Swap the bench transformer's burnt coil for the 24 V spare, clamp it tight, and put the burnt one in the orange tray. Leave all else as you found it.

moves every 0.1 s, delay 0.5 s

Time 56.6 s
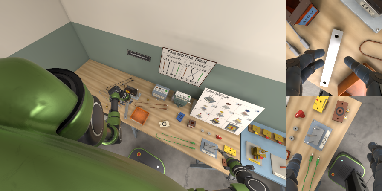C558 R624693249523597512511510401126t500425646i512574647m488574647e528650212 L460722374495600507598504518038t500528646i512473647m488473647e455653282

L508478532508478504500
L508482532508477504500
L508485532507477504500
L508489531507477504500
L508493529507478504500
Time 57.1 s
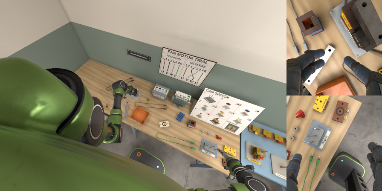C558 R624694249523597512511510401126t500425646i512574647m488574647e528650211 L463711387487598513588506547037t500528646i512473647m488474647e456652284

L507501525507478504500
L506508522507480504500
L504515514506484503500
L503520508504489502500
L501521502503494501500
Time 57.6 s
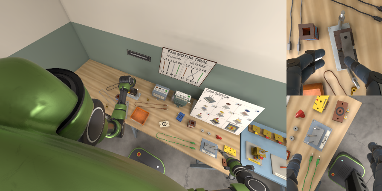C558 R624693249523597512511510401126t500425646i512574647m488574647e528650211 L466704402474595516564504577037t500528646i512474647m488474647e459650293

L500520500
L500514498
L500507498
hold
Lt500495500i500505500m500505500
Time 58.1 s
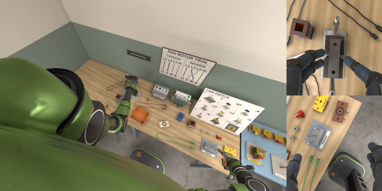C558 R624693249523597512511510401126t500425646i512574647m488574647e528650211 L468709409467593516546501589037t500528646i512474647m488474647e462649299

Lt500491500i500508500m500508500
Lt500493498i500506498m500506498
Lt500497500i500504500m500503500
Lt500497500i500503500m500503500
Lt500491497i500507498m500507498
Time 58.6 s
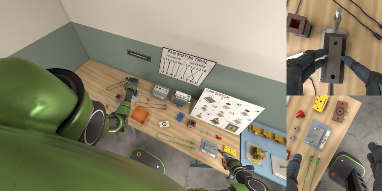C558 R624693249523597512511510401126t500425646i512574647m488574647e528650211 L468714409467593517545500589037t500528646i512474647m488474647e462648299

Lt500482493i500514495m500514495
Lt500478489i500517493m500517493
Lt500479491
Lt500479491i500517494m500517494
Lt500480491i500518493
hold
